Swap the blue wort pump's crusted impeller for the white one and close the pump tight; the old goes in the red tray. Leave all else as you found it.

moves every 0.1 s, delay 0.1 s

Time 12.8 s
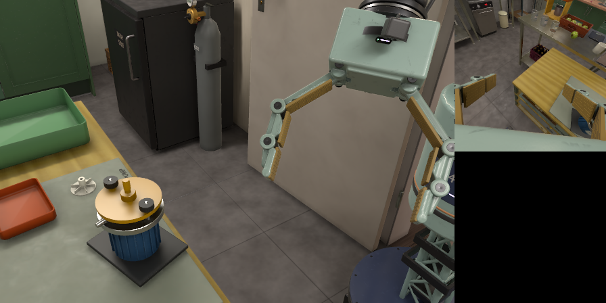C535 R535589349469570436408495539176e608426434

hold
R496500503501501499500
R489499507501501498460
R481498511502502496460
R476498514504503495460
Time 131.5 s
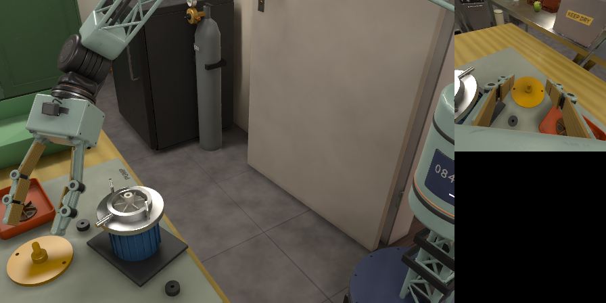C535 R408643396480565426404501526092e512509462

hold
R500500500500500500500
hold
hold
R499504493500500500460
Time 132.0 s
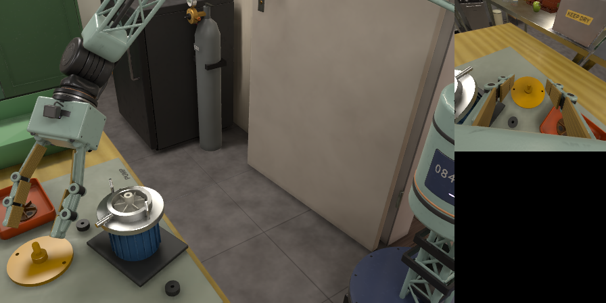C535 R408643396479564426404500527092e512509461

R497509488500500500460
R497517489500500500460
R499520495500500500460
R500518499500500501460
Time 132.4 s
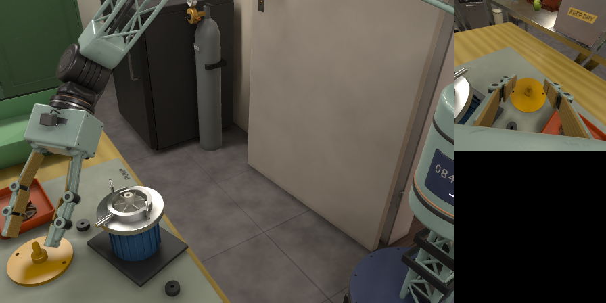C535 R407647392480565426404500527073e510512459

R500513500500501501472
R500508500500501500500
hold
hold
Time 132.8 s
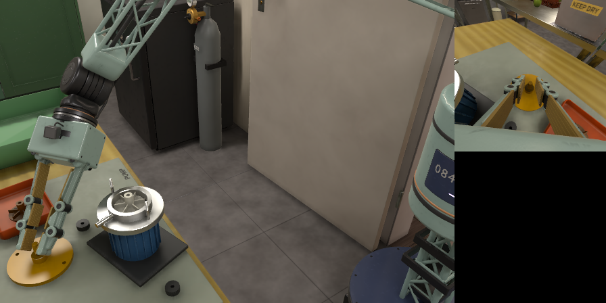C535 R407653392479564426404500527031e509516459

R500499501500500500469
hold
hold
hold
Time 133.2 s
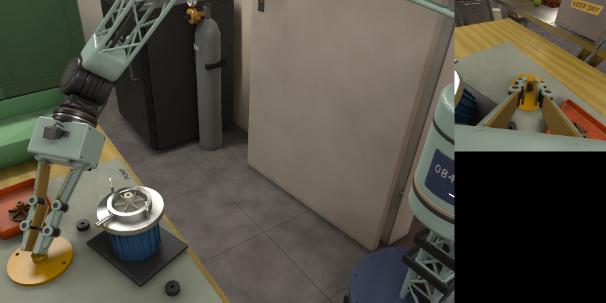C535 R407653392479564426404500527013e509516459

hold
hold
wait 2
R500490500
R501478500500501500500
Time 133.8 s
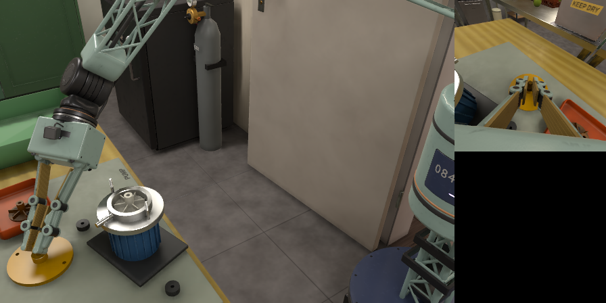C535 R407653392479564426404500527012e509516459

R504464501501503500500
R508456501502506499500
R516449502502508499500
R524448504502510499500
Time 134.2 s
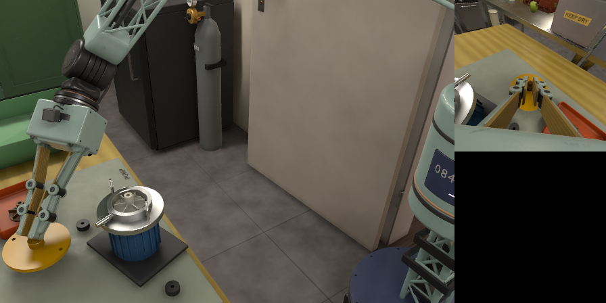C535 R408640392475564428405500532012e514504459

R532451505502511499500
R537455506501511498500
R542460507501511498500
R546465508500511498500
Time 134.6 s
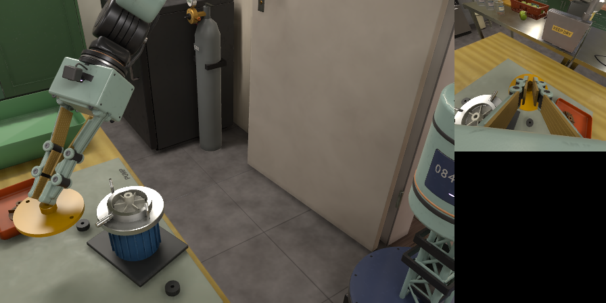C535 R420620395463566434412499548012e531478457

R550471508500511499500
R551478508499510499500
R548488507499507499500
R541496506499505499500
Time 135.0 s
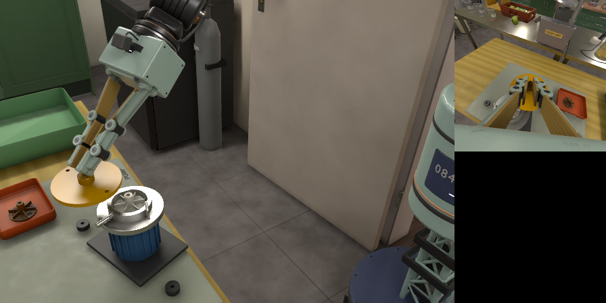C535 R440608399452565441422499563012e549457456

R529506504499503499500
R519513503499502499500
R509516501500501499500
R503515500
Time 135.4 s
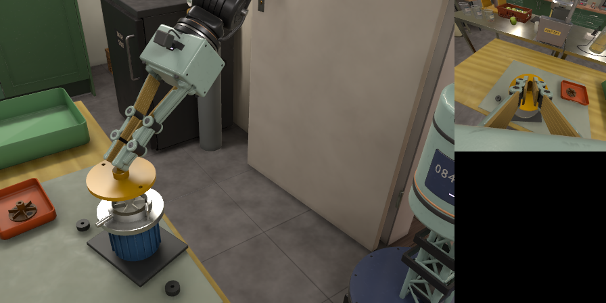C535 R453608401447564444427499568012e556452455

R500509500
R499504500
hold
hold
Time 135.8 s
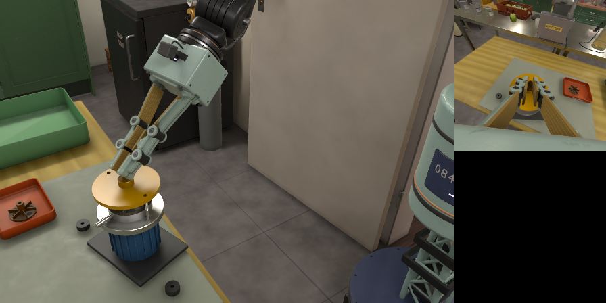C535 R454613401448564444427500568012e553454455

hold
hold
R500502500
R500504500
